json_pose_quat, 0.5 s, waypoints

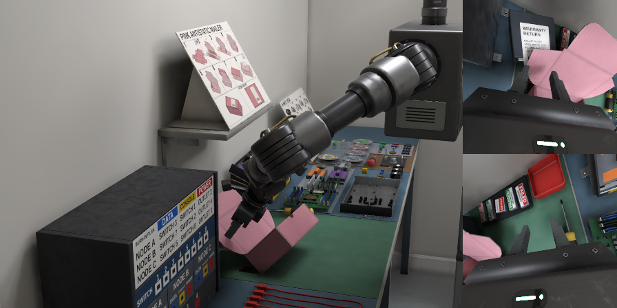R 552 -181 119, 56 25 -79, 4 -96 -28, 43. L 517 264 134, 57 -18 -80, 6 -96 26, 42. Base. Camera -169 1807 814, 39 -88 -27, -91 -40 -1
{"right": {"position": [0.552, -0.181, 0.119], "rotation": [0.139, -0.945, 0.022, -0.294], "gripper": 0.043}, "left": {"position": [0.517, 0.264, 0.134], "rotation": [0.116, 0.947, 0.065, 0.292], "gripper": 0.042}, "base": [0.000, 0.000, 0.000]}

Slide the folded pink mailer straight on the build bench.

{"right": {"position": [0.551, -0.181, 0.119]}, "left": {"position": [0.443, 0.242, 0.161], "rotation": [0.024, 0.995, -0.007, 0.096], "gripper": 0.036}}
